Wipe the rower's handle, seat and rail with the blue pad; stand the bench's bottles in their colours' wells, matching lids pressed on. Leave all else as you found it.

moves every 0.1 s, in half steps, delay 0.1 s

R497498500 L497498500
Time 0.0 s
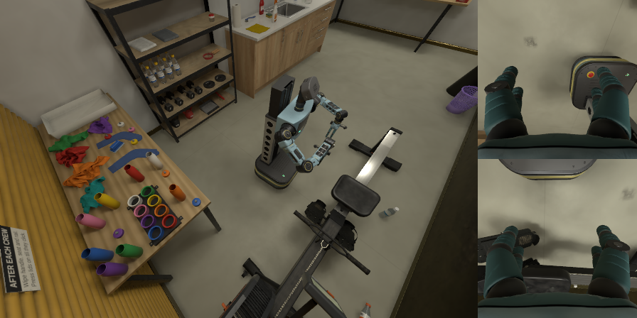C556 R663822464500600500563500578112t519434631i519566631m481566631r481434631e605772413 L704812529500600500437500422112t519566631i519434631m481434631r481566631e672764598

R491494492 L499496499500504500500
R479488479 L499490499500510500500
R463478458 L500482497500520500500
R444466440 L501474496500528500500
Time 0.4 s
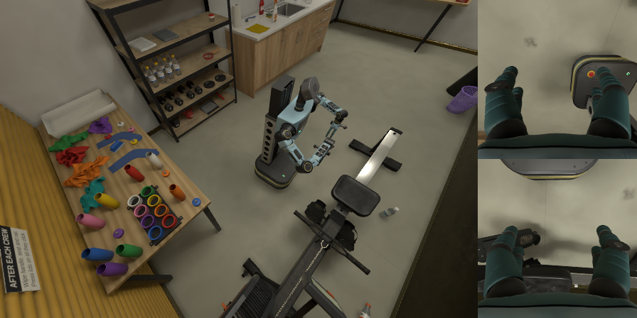C556 R661821462500600500563500578112t519434631i519566631m481566631r481434631e605771412 L704812529500600500435500424112t519566631i519434631m481434631r481566631e672764598

R429456421 L500466494500538500500
R416450409 L501462493500544500500
R410446400 L501458493500546500500
R407444397 L501458493500548500500
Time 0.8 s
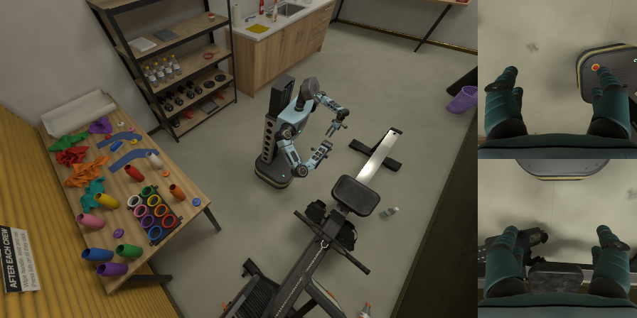C556 R652815452500600500563500578112t519434631i519566631m481566631r481434631e594769403 L704807528500600500423500436112t519566631i519434631m481434631r481566631e675762598

R407444397 L501458493500548500500
R406444396 L501458493500550500500
R406444396 L503456491500550500500
R404444397 L500456492500550500500
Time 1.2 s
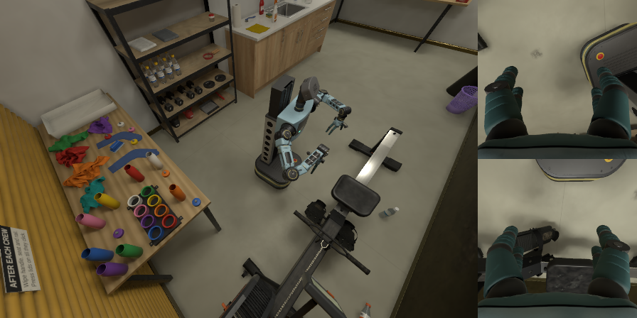C556 R638806436501600500563499578112t519434631i519566631m481566631r481434631e575762393 L705801527500600500409500459112t519566631i519434631m481434631r481566631e678758598

R404442397 L501456493500548500500
R404442397 L501458493500548500500
R406442396 L503458491500548500500
R407442397 L503458491500550500500
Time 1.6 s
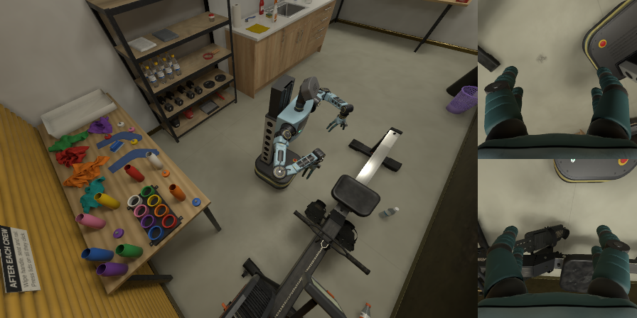C556 R622797417501600500563499578112t519434631i519566631m481566631r481434631e553751389 L705793525500600500401500488112t519566631i519434631m481434631r481566631e682754597

R412444402 L501460493500548500500
R416448409 L503462494500544500500e516464501
R429456424 L501468496500536500500e514468497
R446466441 L501476496500528500500e510474501
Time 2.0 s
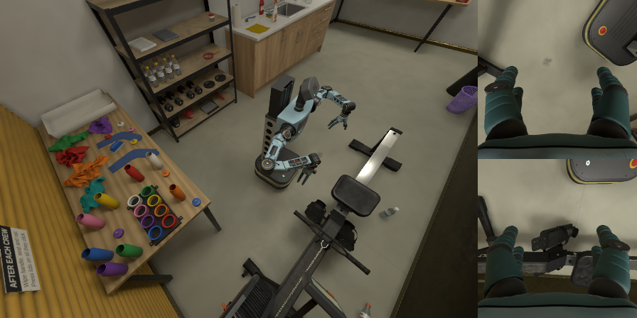C556 R608788402500600500563499578112t519434631i519566631m481566631r481434631e533736394 L706787524500600500401500514112t519566631i519434631m481434631r481566631e685748596

R464478462 L500484497500518500500e506484503
R480488478 Le504490499
hold
hold
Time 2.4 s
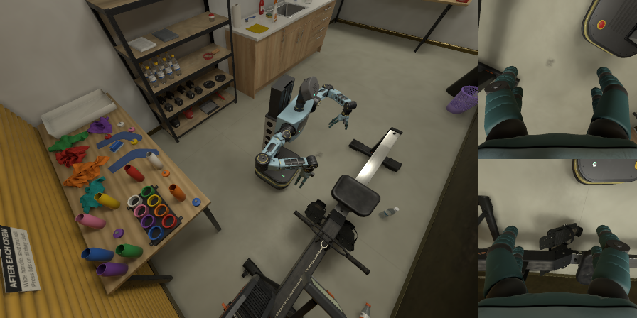C556 R602785396500600500563500578112t519434631i519566631m481566631r481434631e526729399 L706785524500600500403500524112t519566631i519434631m481434631r481566631e686745596

hold
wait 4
L497498503
hold
hold
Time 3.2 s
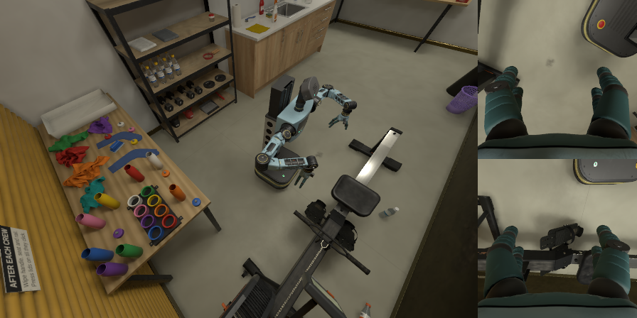C556 R602785395500600500563500578112t519434631i519566631m481566631r481434631e526729399 L706785524500600500403500524112t519566631i519434631m481434631r481566631e686745596

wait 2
R499496501 L499498501
R499492501e500494500 L499492501e499490501
R499482501e500486500 L500482500e499482501
R499472501e500474500 L500472500e501472501
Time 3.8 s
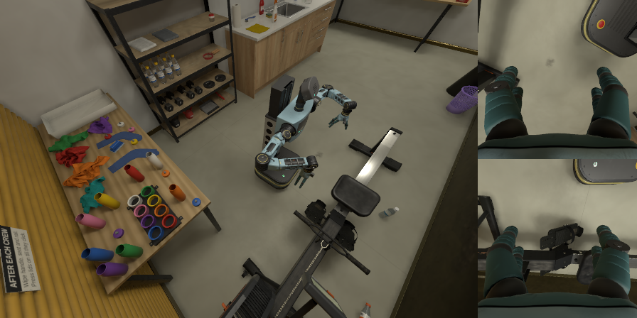C556 R602784395500600500563500578112t519434631i519566631m481566631r481434631e526729399 L706784524500600500403500524112t519566631i519434631m481434631r481566631e686745596

R499462501e500464500 L500462500e499462501
R499454501e500454500 L499454501e499452501
R500444500e500442500 L499444501e499442501
R499436501e501436499 L499436501e499434501
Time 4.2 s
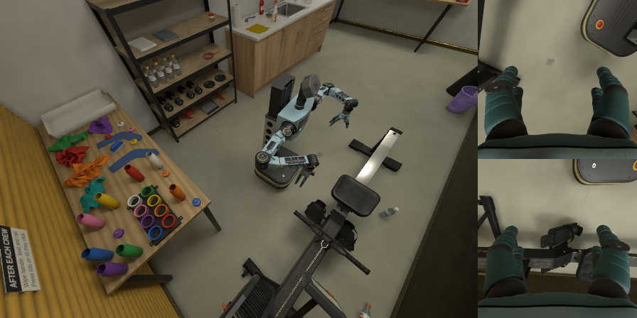C556 R602779395500600500563500578112t519434631i519566631m481566631r481434631e526724399 L706779524500600500403500524112t519566631i519434631m481434631r481566631e686740596

R499426501e500434500 L499426501e501430501
R499420501e500434500 L499422501e503428500
R499426501e500436500 L499426501e501432501
R499432501e501438499 L499430501e500434500
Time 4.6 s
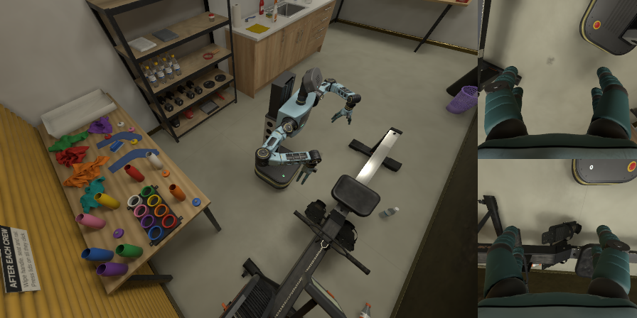C556 R602768395500600500563500578112t519434631i519566631m481566631r481434631e526714399 L706768524500600500403500524112t519566631i519434631m481434631r481566631e686729596

R499436501e500438500 L499436501e500436500
R499438501e500438500 L499438501e500436500
R499438501e500438500 L499438501e500436500
R499438501e500438500 L499438501e500436500
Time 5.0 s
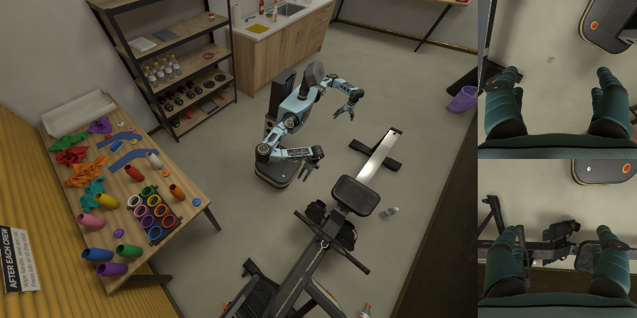C556 R602759396500600500563500578112t519434631i519566631m481566631r481434631e526704399 L706759524500600500403500524112t519566631i519434631m481434631r481566631e686719596

R500436500e500438500 L499436501e500436500
R500436500e500436500 L499436501e500436500
R500434500e500436500 L499436501e500436500
R499436501e500436500 L499436501e500436500
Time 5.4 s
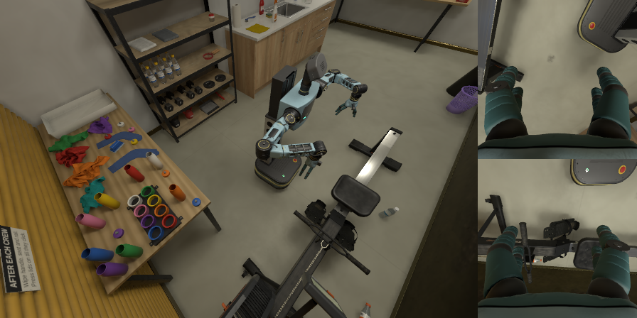C556 R602748395500600500563500578112t519434631i519566631m481566631r481434631e526694399 L706747524500600500403500524112t519566631i519434631m481434631r481566631e686709596

R499436501e500438500 L499436501e500436500
R499436501e500438500 L499436501e500436500
R499436501e500438500 L499436501e500436500
R499436501e500438500 L499436501e500436500
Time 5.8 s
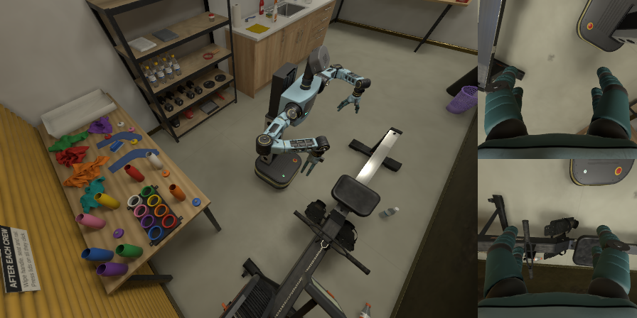C556 R602737395500600500563500578112t519434631i519566631m481566631r481434631e526684399 L706737524500600500403500524112t519566631i519434631m481434631r481566631e686699596

R499438501e500438500 L499438501e500438500
R499440501e500438500 L499440501e500438500
R499438501e500438500 L499438501e500438500
R499438501e500438500 L499438501e500436500
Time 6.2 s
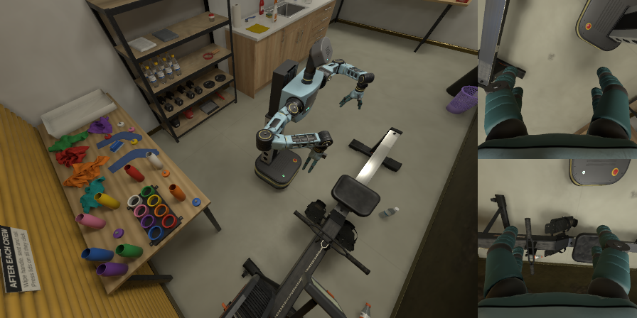C556 R602729395500600500563500578112t519434631i519566631m481566631r481434631e526674399 L706729524500600500403500524112t519566631i519434631m481434631r481566631e686689596

R499436501e500438500 L499438501e500436500
R499438501e500438500 L499438501e500436500
R499436501e500438500 L499436501e500436500
R499436501e500438500 L499434501e500436500
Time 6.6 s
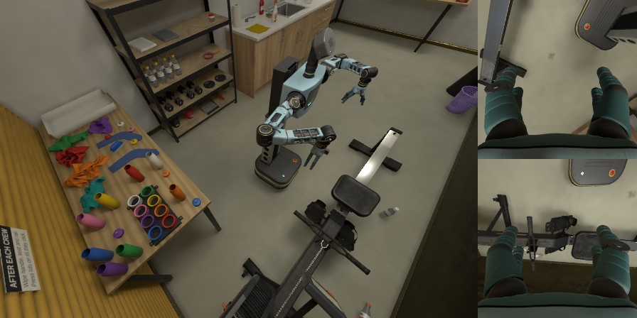C556 R602718395500600500563500578112t519434631i519566631m481566631r481434631e526664399 L706718524500600500403500524112t519566631i519434631m481434631r481566631e686679596

R499438501e500438500 L499436501e500438500
R499444501e500438500 L499444501e499440501
R499452501e500440500 L499452501e497446503
R499462501e500452500 L499462501e499456501
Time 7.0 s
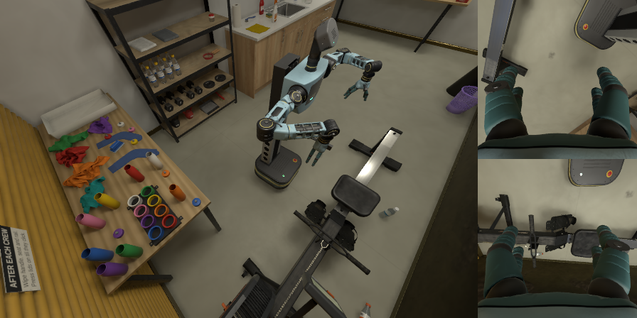C556 R602709395500600500563500578112t519434631i519566631m481566631r481434631e526654399 L706709524500600500403500524112t519566631i519434631m481434631r481566631e686670596

R499472501e500468500 L499472501e499470501
Le500484500
hold
hold
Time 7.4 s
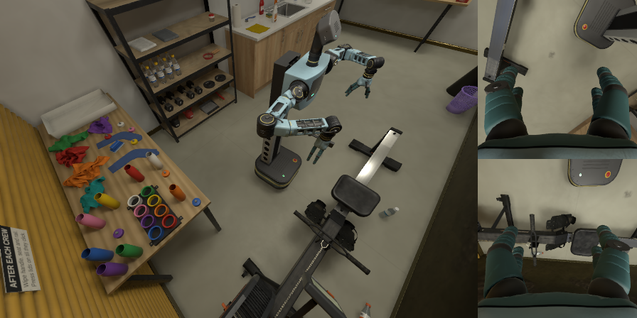C556 R602703396500600500563500578112t519434631i519566631m481566631r481434631e526648399 L706703524500600500403500524112t519566631i519434631m481434631r481566631e686664596

hold
hold
B500499498
B501496495
R497498500 L497498500 B502492490
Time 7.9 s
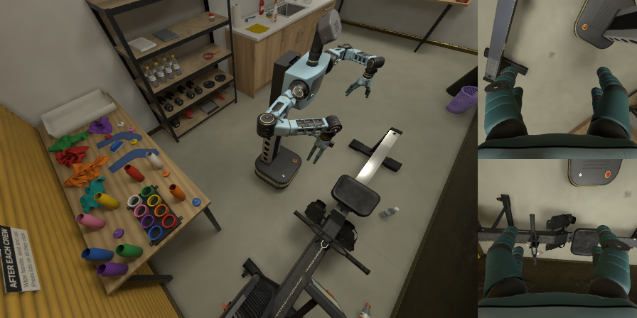C556 R602703396500600500563500578112t519434631i519566631m481566631r481434631e526648399 L706703524500600500403500524112t519566631i519434631m481434631r481566631e686664595

B503488485
B504485481
B504481477
B505478472
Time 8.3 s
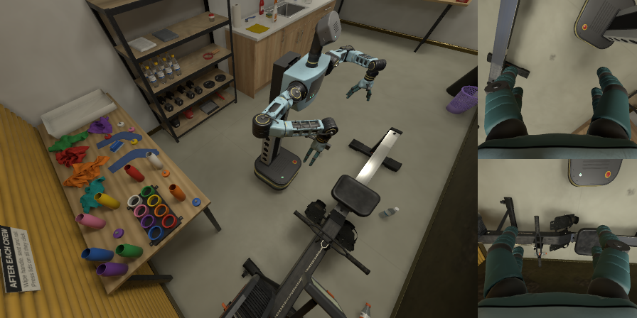C556 R595703391500600500566500575112t519434631i519566631m481566631r481434631e519648397 L705703514500600500404500528112t519566631i519434631m481434631r481566631e688664587

B506474468
B506471464
B507468459
B507465455
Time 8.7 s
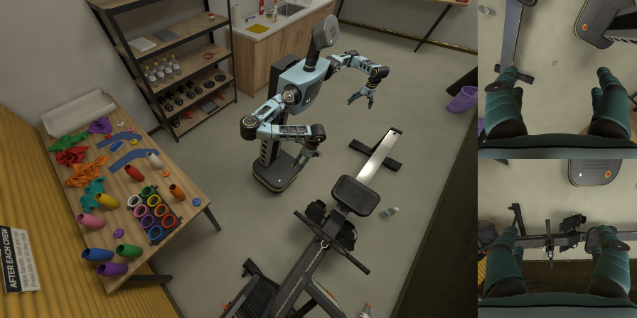C556 R581703382500600500572500569112t519434631i519566631m481566631r481434631e503648394 L700703497500600500407500535112t519566631i519434631m481434631r481566631e689664567

B508462452
B508459448
B509456444
B509453441
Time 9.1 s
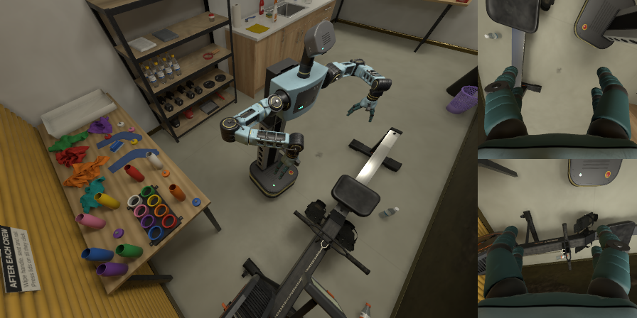C556 R552703369500600500582500557112t519434631i519566631m481566631r481434631e479648394 L687703463500600500413500550112t519566631i519434631m481434631r481566631e688664538

B510450438
B510448435
B510445432
B510443429
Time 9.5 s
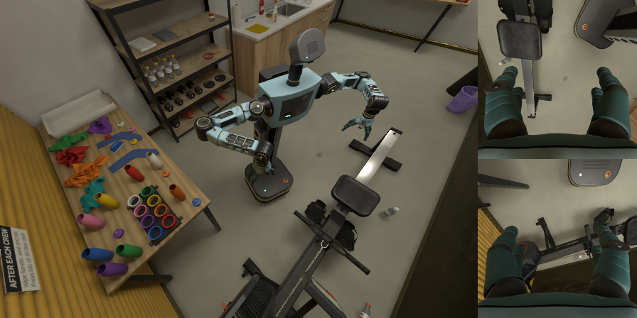C556 R520703361500600500590500543112t519434631i519566631m481566631r481434631e448648398 L669703431500600500423499563112t519566631i519434631m481434631r481566631e681664500

B511441426
B511440424
B511438422
B511436420
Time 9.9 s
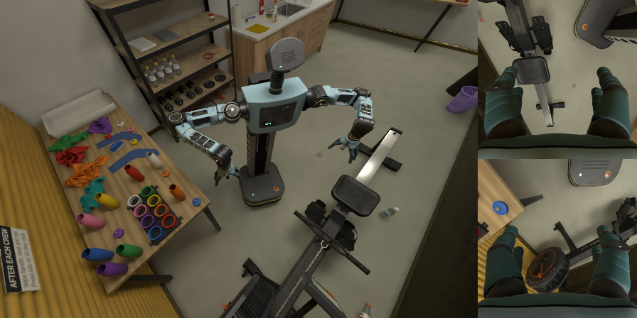C556 R470703358500600500598500519112t519434631i519566631m481566631r481434631e413648410 L632703390500600501441499580112t519566631i519434631m481434631r481566631e662664458

B511435418
B511434417
B512433415
B512432414
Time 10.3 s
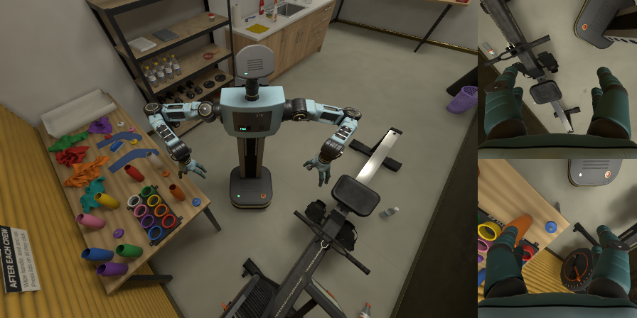C556 R421703368500600500600500495112t519434631i519566631m481566631r481434631e378648432 L585703359500600501462499593112t519566631i519434631m481434631r481566631e632664418

B512431414
B512431414
B512431413
B511430413
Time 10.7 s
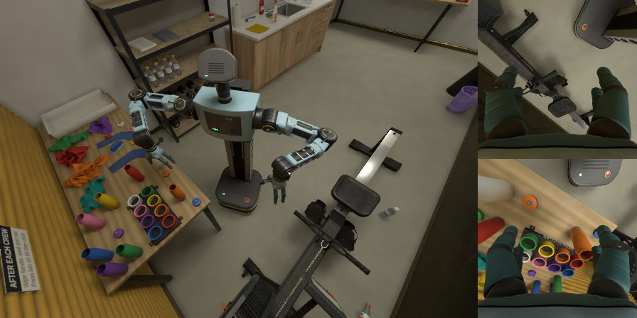C556 R373703391500600500595500469112t519434631i519566631m481566631r481434631e349648464 L530703339500600501488499599112t519566631i519434631m481434631r481566631e590664384

B511430413
B512431414
B512432415
B511433416
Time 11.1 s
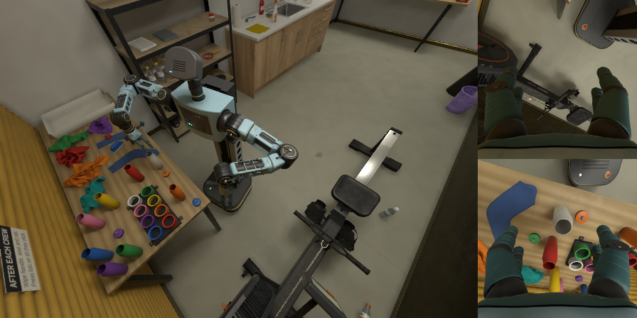C556 R333703427500600500583500445112t519434631i519566631m481566631r481434631e329648503 L470703336500600500514499599112t519566631i519434631m481434631r481566631e540664363

B511434416
B512435417
B512436419
B511437422
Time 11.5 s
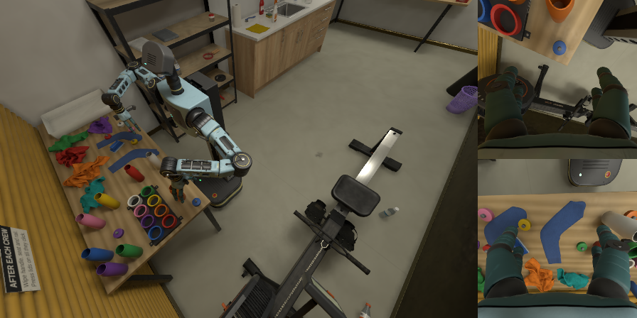C556 R307703464500600500569500428112t519434631i519566631m481566631r481434631e320648544 L421703344500600500536499593112t519566631i519434631m481434631r481566631e489664355

B511438424
B511441426
B510443428
B510445431
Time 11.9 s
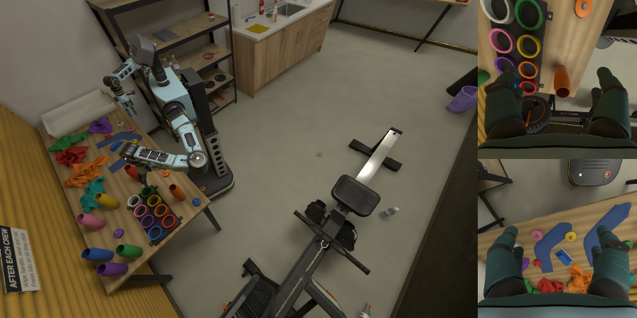C556 R287703514500600500548500412112t519434631i519566631m481566631r481434631e320648583 L366703369501600500559500581112t519566631i519434631m481434631r481566631e441664360

B510447433
B510450436
B509452440
B509455444
